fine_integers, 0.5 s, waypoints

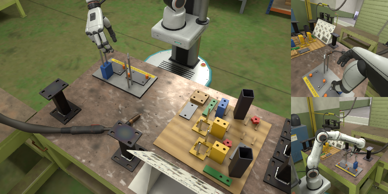R 597 -79 245, -14 35 -92, 92 39 1, 72, tips 21 20 177, 33 113 178, 9 113 178, -14 57 94, -30 55 84. Base. Camera 1315 675 981, -52 -40 -76, -56 82 -5
59717,-7898,24546,-15446,-23431,-3215,7230,2071,1957,17656,3341,11312,17798,866,11321,17760,-1373,5696,9390,-3014,5541,8440,0,0,0

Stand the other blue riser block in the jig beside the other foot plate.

47265,5259,20555,-8301,-26658,-2093,7238,2078,1961,17658,3341,11297,17800,862,11393,17753,-1383,5709,9399,-2995,5580,8399,1,4,-1
